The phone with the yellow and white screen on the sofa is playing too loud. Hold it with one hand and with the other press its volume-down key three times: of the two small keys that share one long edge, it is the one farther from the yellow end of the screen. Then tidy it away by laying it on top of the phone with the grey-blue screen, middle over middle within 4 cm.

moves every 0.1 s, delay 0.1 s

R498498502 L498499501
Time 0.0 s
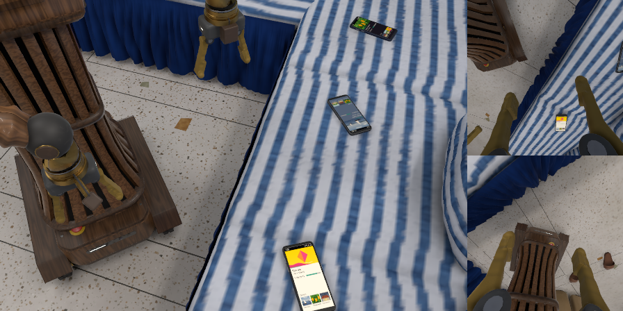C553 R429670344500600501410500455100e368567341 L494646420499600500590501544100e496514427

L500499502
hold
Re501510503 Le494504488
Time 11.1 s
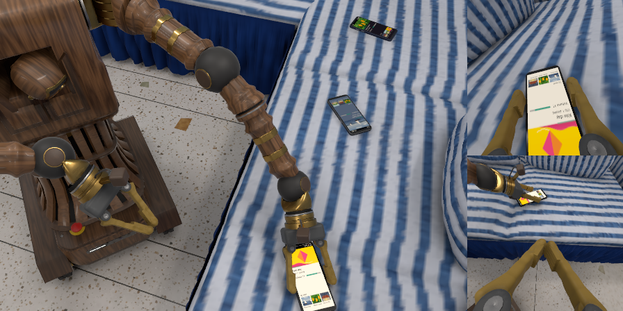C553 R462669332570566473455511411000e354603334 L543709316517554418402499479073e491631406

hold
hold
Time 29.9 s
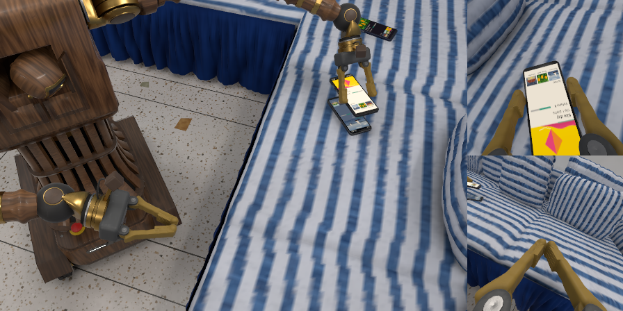C553 R474667331596526490492494401000e347635329 L588690440520573435405499469073e504629491

L496497502
Le503496493
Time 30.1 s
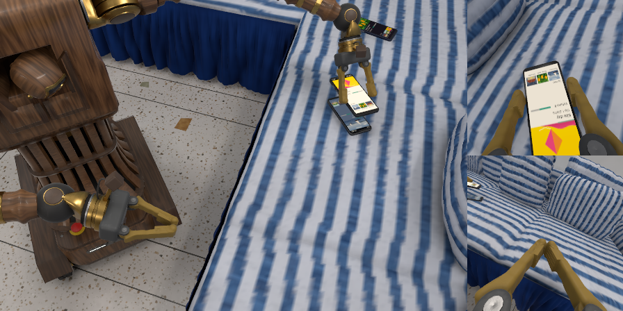C553 R474667331596526490492494401000e347635329 L588690440520573434405499469073e504629491

hold
hold
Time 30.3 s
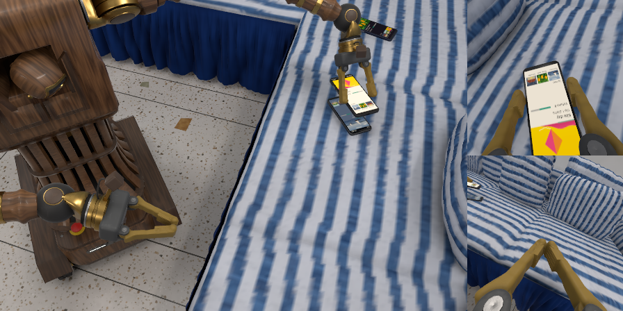C553 R474667331596526490492494401000e347635329 L588690440520573435405499469073e505628490

hold
hold
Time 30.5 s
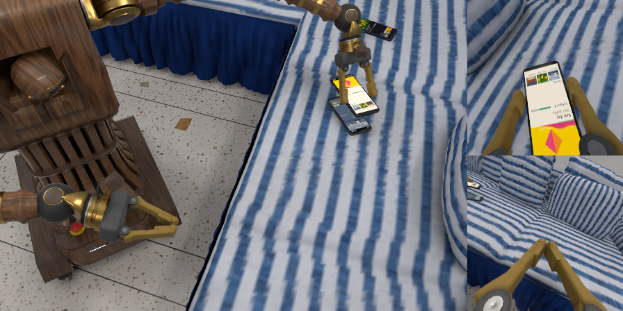C553 R474667331596526490492494401000e347635329 L588690440520573435405499469073e505629490

hold
hold
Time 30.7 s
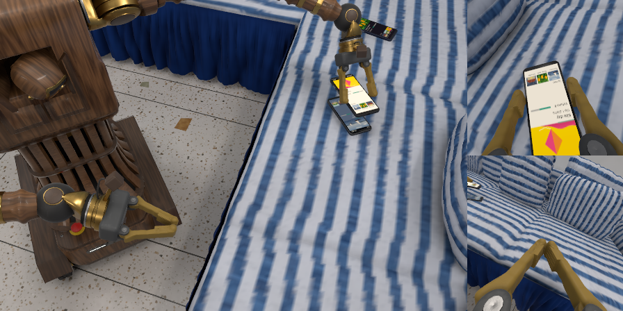C553 R474667331596526490492494401000e347635329 L588690440520573435405499469073e505629490

hold
hold
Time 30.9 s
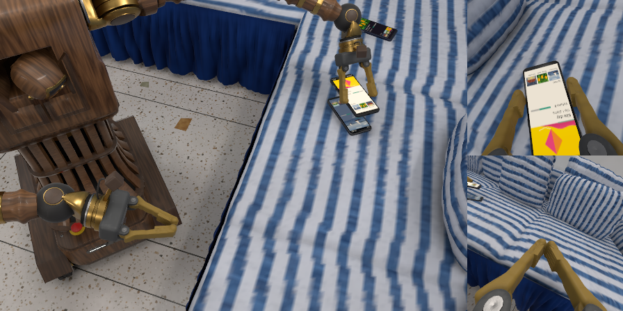C553 R474667331596526490492494401000e347635329 L588690440520573434405499469073e505629490

hold
R499499501500500500540 L495508502e505491487
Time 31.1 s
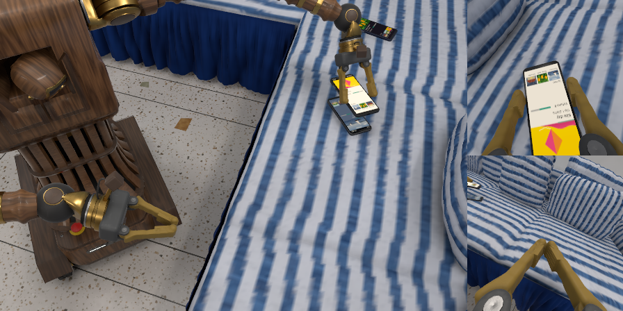C553 R474667331596526490492494401000e347635329 L588690440520573434405499469073e505629490

R499499501500500500540 L496521503500499500500e506496487
R499499501500500500540 L496535503501498500500e506515479
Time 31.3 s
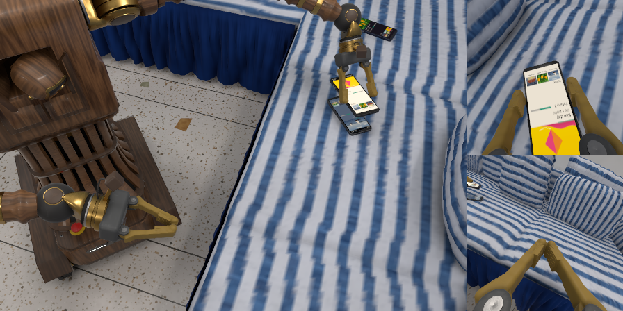C553 R474667331596526490492494401000e347635329 L588691441521573434405499469073e505628490

R499499501500500500540 L497545501e506531476
R499499501500500500540 L496551502
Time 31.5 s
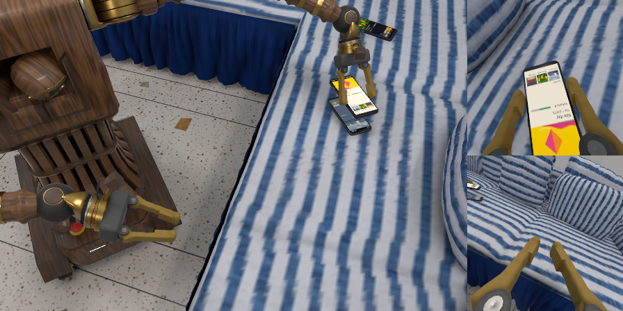C553 R474667331596526490492494401030e347635329 L588692441521573435405500469073e505628490

R499499501500500500540 L495557504
R499499501500500500533 L493556510
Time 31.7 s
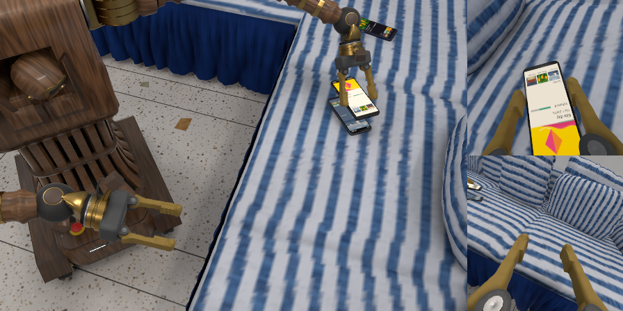C553 R474667331596526490492494401067e347635329 L589693439522573435405502470073e506628488

L492551514
hold
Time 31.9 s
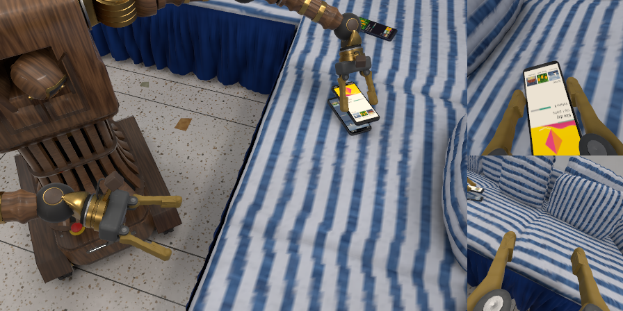C553 R474667331596526490492494401100e347635329 L589697437521573435404502471073e506630485

R500499502
hold
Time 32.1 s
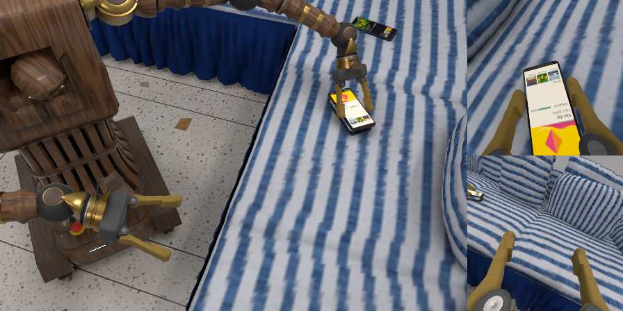C553 R473667331596526490492494401100e346635329 L588705439521573435405500469073e506635484

hold
hold
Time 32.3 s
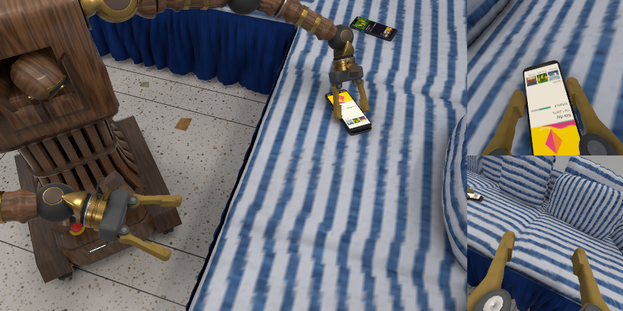C553 R474667331596526490492494401100e347635329 L588707442521574436405500468073e506637484

hold
hold
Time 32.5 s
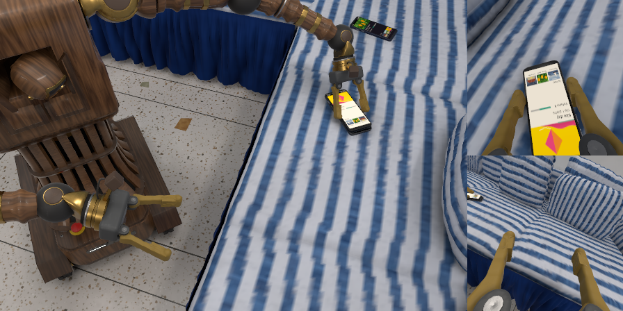C553 R474667331596526490492494401100e347635329 L588707442521574436405500468073e506637484

hold
R500500501
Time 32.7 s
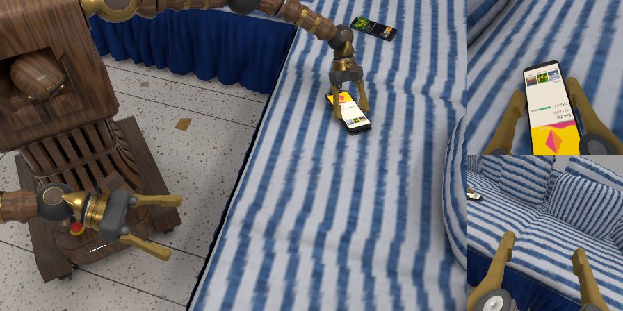C553 R474667331596526490492494401100e347635329 L588707442521574436405500468073e506637484

hold
hold
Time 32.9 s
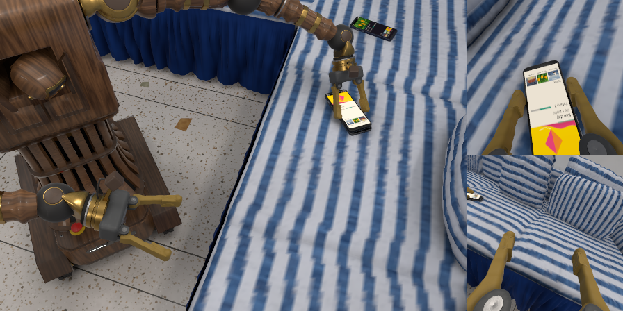C553 R474667331596526490492494401100e347635329 L588707442521574436405500468073e506637484

hold
L498500499499499501526
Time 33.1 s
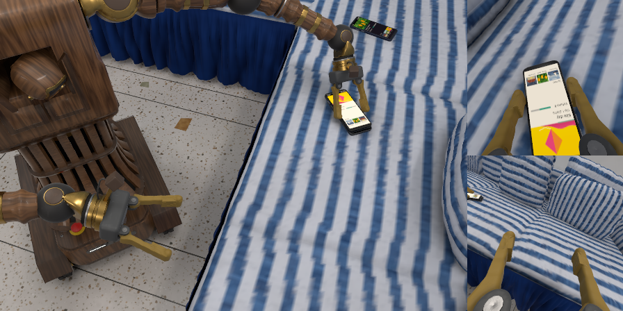C553 R474667331596526490492494401100e347635329 L588707442521574436405500468073e506637484

hold
hold
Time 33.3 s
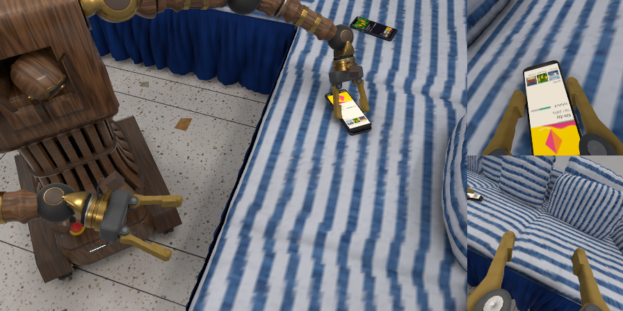C553 R474667331596526490492494401100e347635329 L588707442521574436405500468074e506637484

L497498501499500500500
L497496501
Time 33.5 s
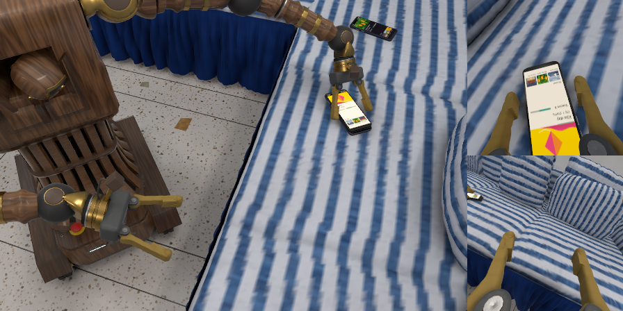C553 R474667331596526490492494401100e347635329 L588707441521574436405499467100e506637483

L498486501
L497472501
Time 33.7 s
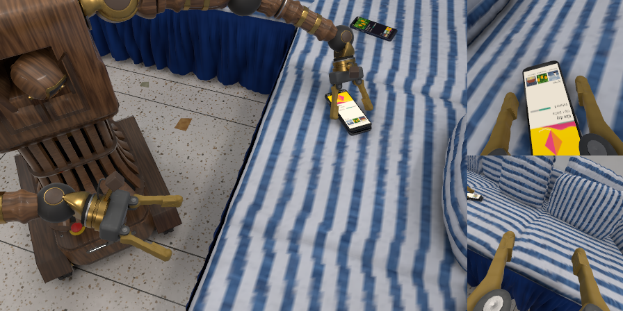C553 R474667331596526490492494401100e347635329 L588707441521574436405499468099e506637484

L492459502
L485450503
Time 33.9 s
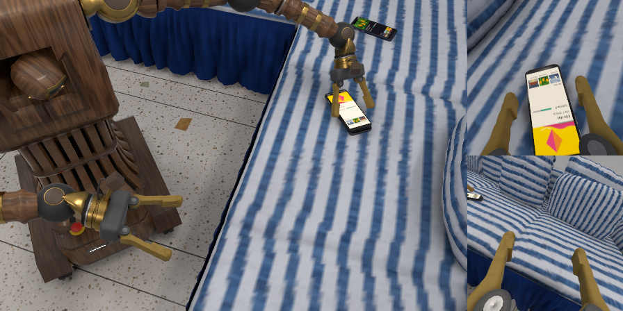C553 R474667331596526490492494401100e347635329 L588703441521573435406498467099e506634486

L477447503500500499500
L471450504
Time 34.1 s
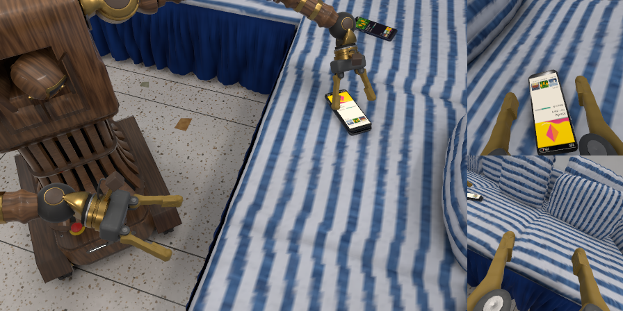C553 R474667331596526490492494401100e347635329 L586695441522573435406499467099e504626491

L471459504e483472527
L477469503e488486518
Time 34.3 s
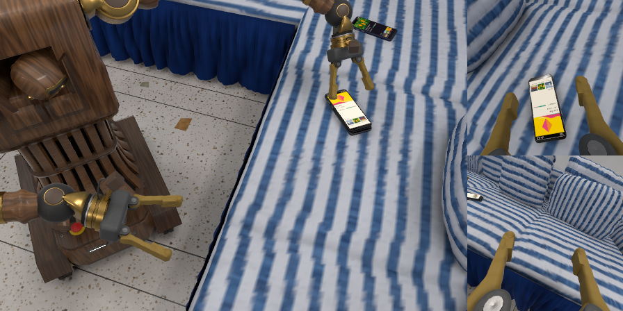C553 R474667331596526490492494401100e347635329 L582685442523573436406500466099e501617498

L486482502
hold
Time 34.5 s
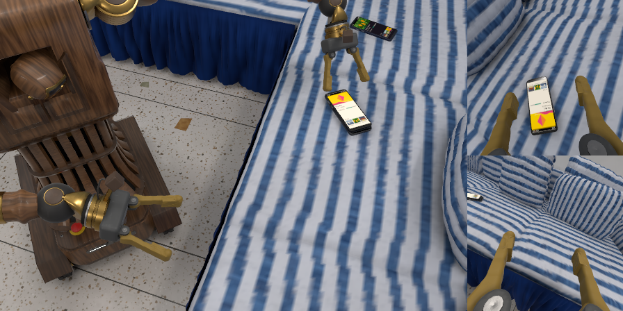C553 R474667331596526490492494401100e347635329 L577679442523573435406500466099e497612504

hold
hold
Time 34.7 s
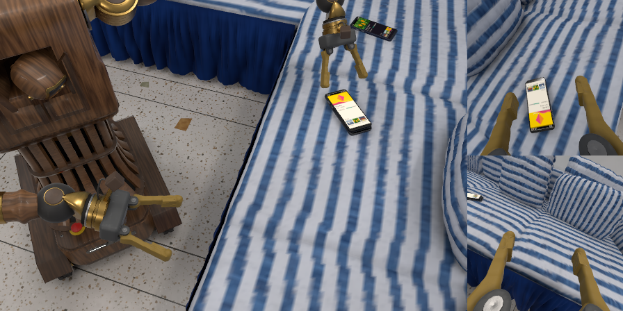C553 R474667331596526490492494401100e347635329 L576677442523573435406500467099e495611505

hold
hold
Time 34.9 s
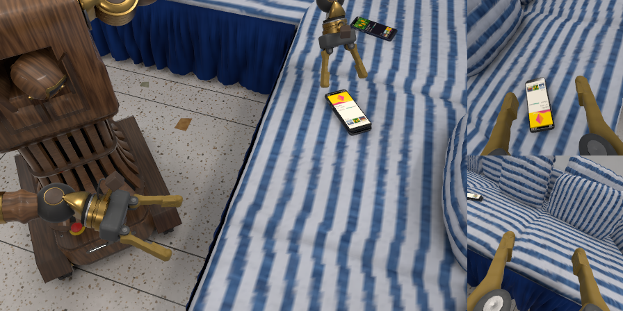C553 R474667331596526490492494401100e347635329 L576677442522573435406499467099e495611505

hold
L500500501
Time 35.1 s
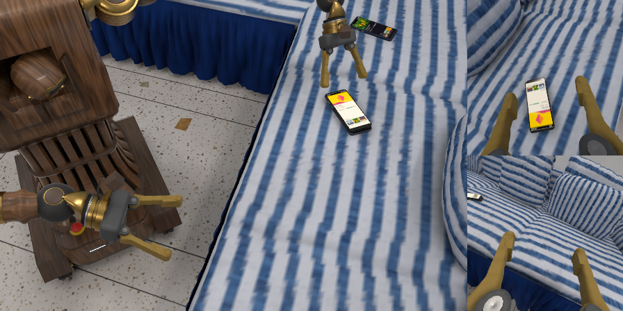C553 R474667331596526490492494401100e347635329 L576677442522573435406499467099e496611505

hold
hold
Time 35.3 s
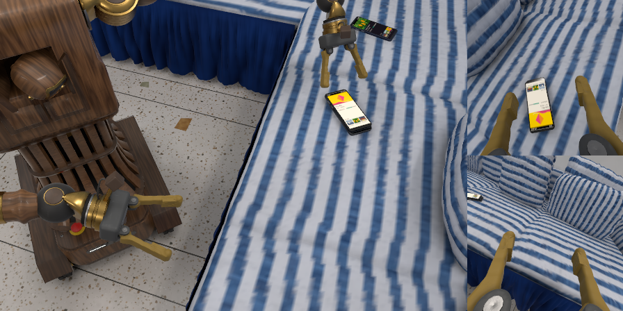C553 R474667331596526490492494401100e347635329 L576677442522573435406499467099e496611505

hold
hold
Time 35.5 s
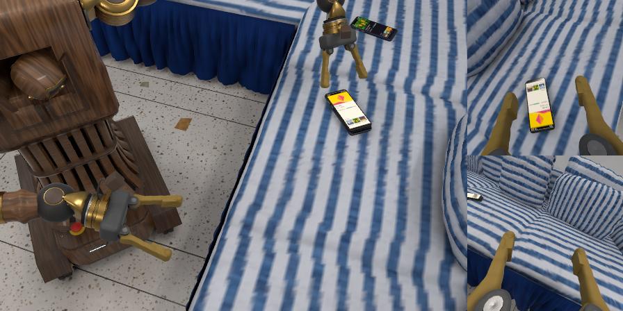C553 R474667331596526490492494401100e347635329 L576677442522573435406499467099e496612505

hold
hold
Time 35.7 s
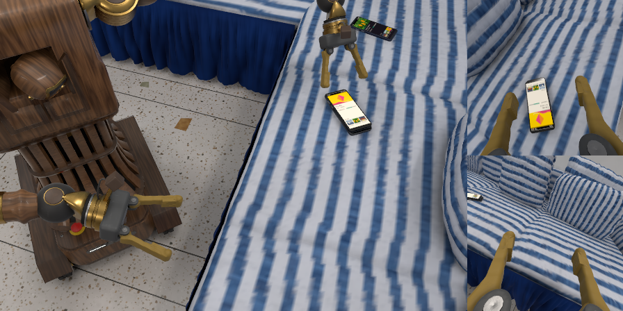C553 R474667331596526490492494401100e347635329 L576677442522573435406499467099e496612505

hold
hold
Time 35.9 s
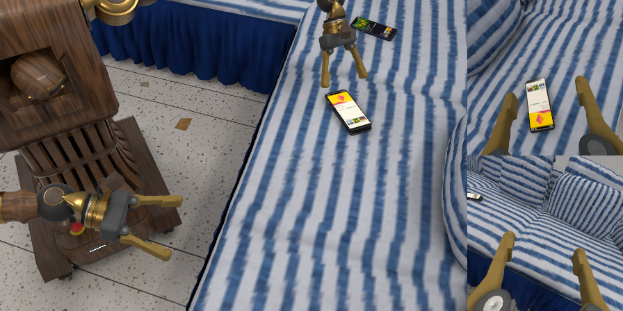C553 R474667331596526490492494401100e347635329 L576677442522573435406499467099e496612505

hold
hold
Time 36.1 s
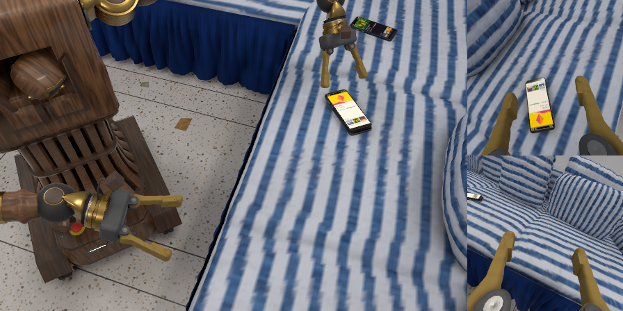C553 R474667331596526490492494401100e347635329 L576677442522573435406499467099e496612505

hold
hold
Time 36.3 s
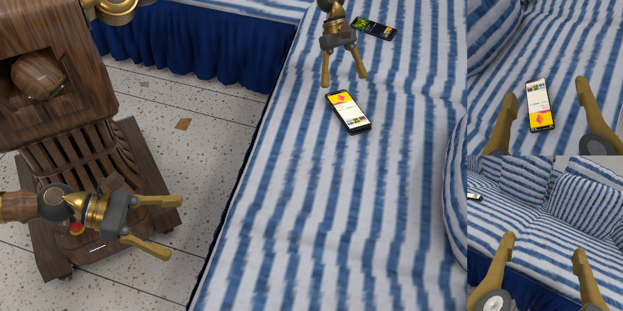C553 R474667331596526490492494401100e347635329 L576677442522573435406499467099e496612505

hold
hold
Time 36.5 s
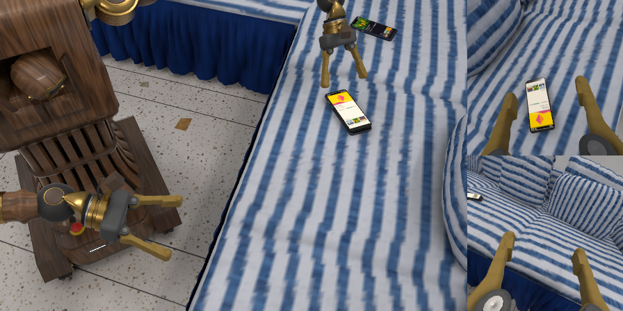C553 R474667331596526490492494401100e347635329 L576677442522573435406499467099e496612505

hold
hold
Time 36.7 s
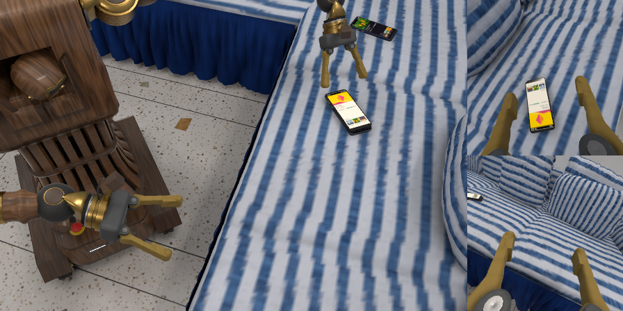C553 R474667331596526490492494401100e347635329 L576677442522573435406499467099e496612505

done
